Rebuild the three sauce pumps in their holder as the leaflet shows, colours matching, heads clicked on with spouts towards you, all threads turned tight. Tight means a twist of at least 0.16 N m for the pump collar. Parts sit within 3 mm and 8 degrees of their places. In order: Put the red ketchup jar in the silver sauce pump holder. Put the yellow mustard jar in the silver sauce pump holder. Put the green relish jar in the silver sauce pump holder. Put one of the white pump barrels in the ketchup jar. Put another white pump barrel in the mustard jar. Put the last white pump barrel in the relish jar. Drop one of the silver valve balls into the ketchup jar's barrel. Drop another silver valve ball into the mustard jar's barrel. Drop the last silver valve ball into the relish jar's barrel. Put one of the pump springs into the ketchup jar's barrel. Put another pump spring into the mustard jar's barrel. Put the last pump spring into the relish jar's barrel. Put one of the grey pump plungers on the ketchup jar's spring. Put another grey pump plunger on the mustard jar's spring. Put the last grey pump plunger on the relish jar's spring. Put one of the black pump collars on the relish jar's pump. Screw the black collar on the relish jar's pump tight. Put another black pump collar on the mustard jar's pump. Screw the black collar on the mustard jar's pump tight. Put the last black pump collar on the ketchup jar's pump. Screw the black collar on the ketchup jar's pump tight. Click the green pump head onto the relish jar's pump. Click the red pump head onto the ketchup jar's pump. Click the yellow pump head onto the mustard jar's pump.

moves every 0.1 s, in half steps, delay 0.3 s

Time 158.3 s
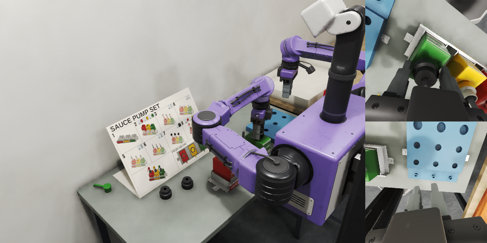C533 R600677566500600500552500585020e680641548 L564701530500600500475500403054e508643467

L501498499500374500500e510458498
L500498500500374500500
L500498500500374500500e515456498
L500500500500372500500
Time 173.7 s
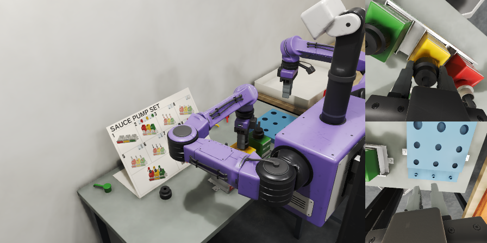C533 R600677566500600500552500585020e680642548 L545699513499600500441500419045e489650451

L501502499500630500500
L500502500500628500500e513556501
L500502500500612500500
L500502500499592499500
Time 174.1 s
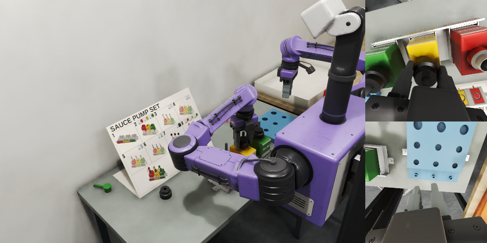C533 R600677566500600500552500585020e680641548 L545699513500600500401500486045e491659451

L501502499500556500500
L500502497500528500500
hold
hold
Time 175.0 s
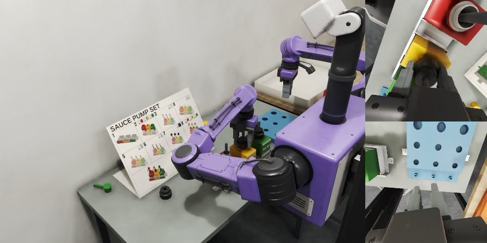C533 R600677566500600500552500585020e680641548 L545699513500600500412500547045e492666451

L500498500500492500500e501502501
L500498500500456500500e496490499
L500498500500414500500
L499500499500382500500e486452498
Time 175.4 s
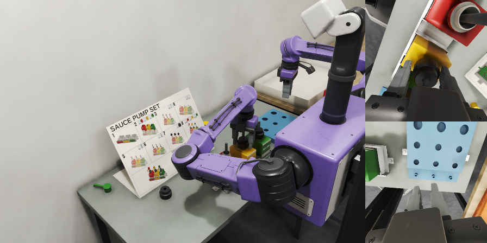C533 R600677566500600500552500585020e680641548 L546700513500600500411500546054e493666451

L497500500500372500500
L500500500500370500500e489452498
L500498500500370500500
L500498500500370500500e493454496
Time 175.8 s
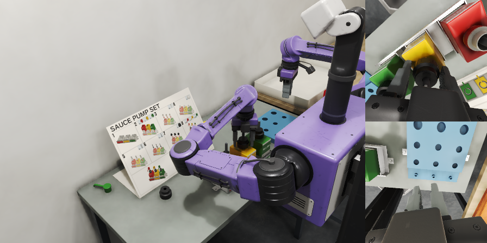C533 R600677566500600500552500585020e680641548 L545700513499600500401499486054e491659451

Re499500501 L500498500501372499500
L500498500501372499500
L501500499500372500500
L500498500500370500500e503442500
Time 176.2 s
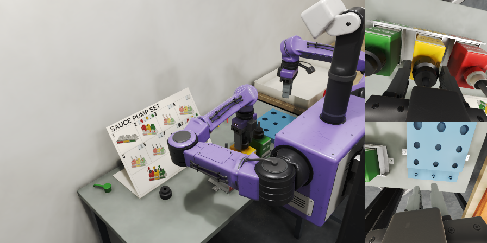C533 R600677566500600500552500585020e680641548 L546699513500600500441500419054e489650451

L500498500500370500500
L500498500500370500500e504450496
L499498499500370500500
L500500500500372500500e510452498
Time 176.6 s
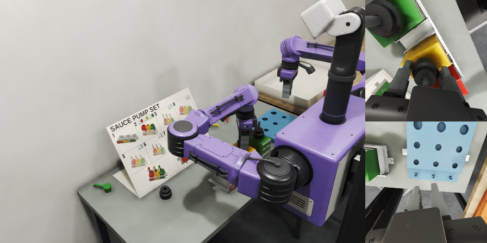C533 R600677566500600500552500585020e680642548 L546700513500600500517500401054e490641451

L500498500501372499500
L500498500501372499500e513452498
L500498500500370500500
L501500499499370499500e520452499
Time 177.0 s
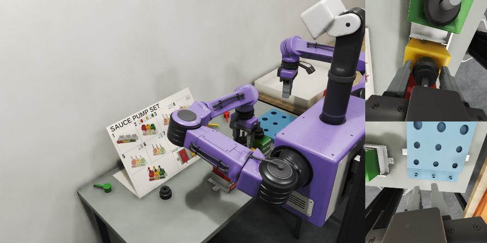C533 R600677566500600500552500585020e680642548 L546699513500600500583500444054e491631450

L500500500500378500500
L500500500500416500500
L500498500500458500500
hold
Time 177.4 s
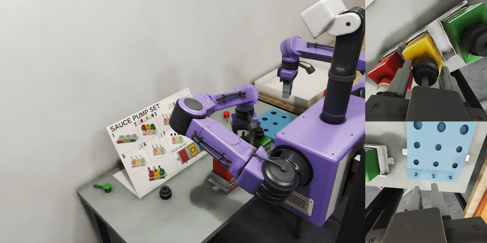C533 R600677566500600500552500585020e680641548 L546699513500600500599500510054e494624450

L499500499500498500486
hold
L500500500
hold
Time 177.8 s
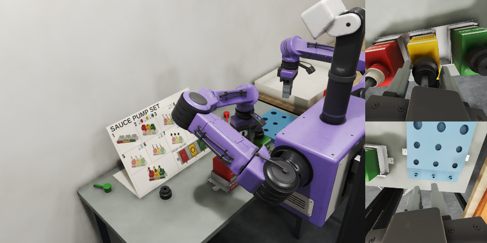C533 R600677566500600500552500585020e680642548 L546699513500600500593500537044e496619450

L500500500500508500493e494510500
L500500500500546500504e486526501
L500500500500590500500
L500500500500622500500e477550501
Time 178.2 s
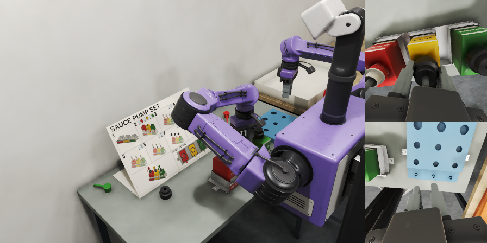C533 R600677566500600500552500585020e680642548 L546699513500600500593500537045e496619450

L500500500500632500500e477558501
L500502500500634500500
L500502500500634500500e483558501
L500502500500634500500
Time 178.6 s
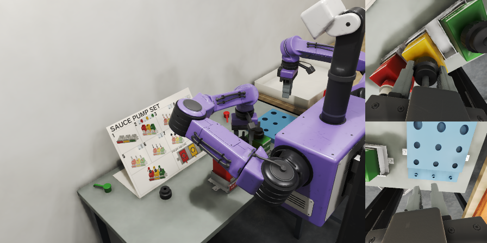C533 R600677566500600500552500585020e680642548 L545699513500600500596500474045e493627450

L501502499500634500500e489556501
L501502499500634500500e492560503
L501502499499634499500
L500502500499634499500e497556503
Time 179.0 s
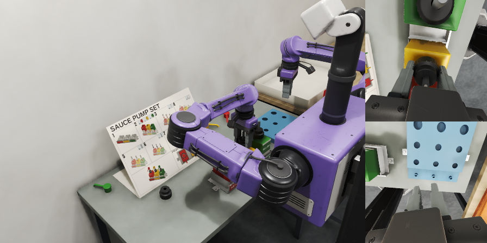C533 R600677566500600500552500585020e680642548 L545699513499600500546500411045e490637451

L500502500499632499500
L501502499500634500500e501558501
L501502499500634500500
L501502499500634500500e507556504
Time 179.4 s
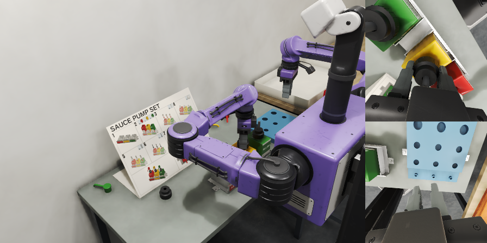C533 R600677566500600500552500585020e680642548 L545699513500600500466500406045e489647451

L501502499499634499500e510556504
L501502499499634499500
L501502499500634500500e513554501
L501502499500634500500e516556501
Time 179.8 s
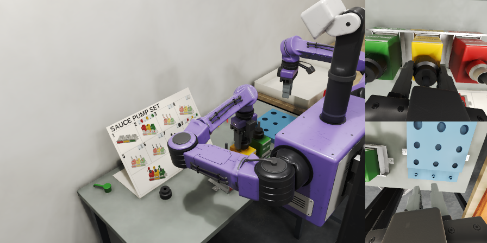C533 R600677566500600500552500585020e680642548 L545700513500600500408500461045e490656451

L501502499500634500500
L500502500500634500500
L500502500500634500500
L499502499500634500500
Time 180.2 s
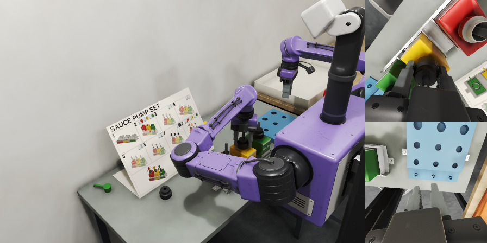C533 R600677566500600500552500585020e680641548 L546700513500600500409500542045e493666451

L499502499500626500500
L499502499500588500500
hold
hold
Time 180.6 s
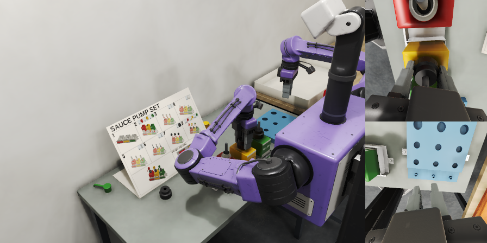C533 R600677566500600500552500585020e680641548 L545700513500600500459500591045e495671452

hold
hold
L500500500500500500510
hold
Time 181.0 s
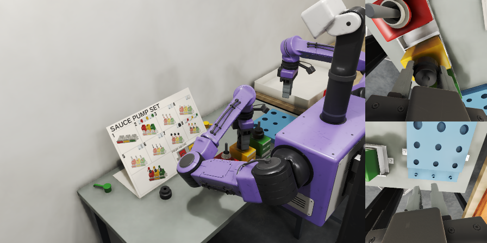C533 R600677566500600500552500585020e680641548 L545700513500600500487500599045e496674451

hold
L501500499
L501500499499476501500
L501500499499436501500e489476501
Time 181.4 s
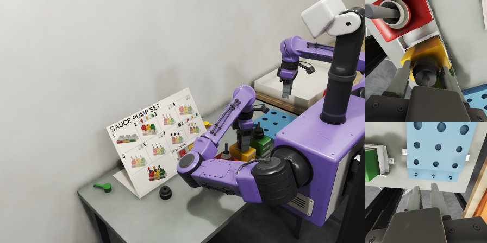C533 R600677566500600500552500585020e680641548 L545700513500600500487500599055e496674451

L500498500500400500500
L500498500500382500500e480458498
L500500500500376500500
L500500500500376500500e483454498
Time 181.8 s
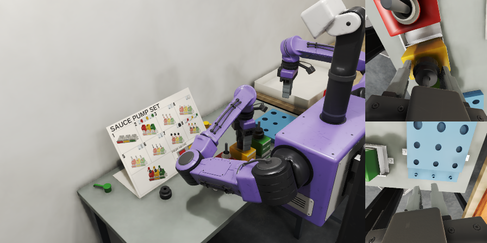C533 R600677566500600500552500585020e680641548 L546700513500600500457500590055e495671452

L500498500500376500500
L499498499500376500500e486456495
L499498499501374501500
L500500500501374501500e490458496
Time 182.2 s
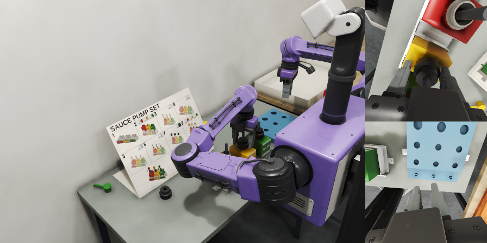C533 R600677566500600500552500585020e680642548 L546700513500600500410500544055e492664452

L500500500500376500500
L500500500501376499500e493452496
L499498501500376500500e497450497
L500498500500376500500
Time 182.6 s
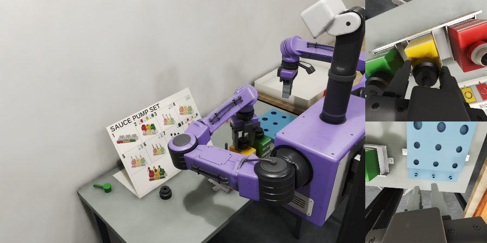C533 R600677566500600500552500585020e680641548 L546700513499600500405499469055e490655451

L500498500500376500500e500450497
L500500500500376500500e503456500
L500500500500376500500
L500498500500376500500e505448497
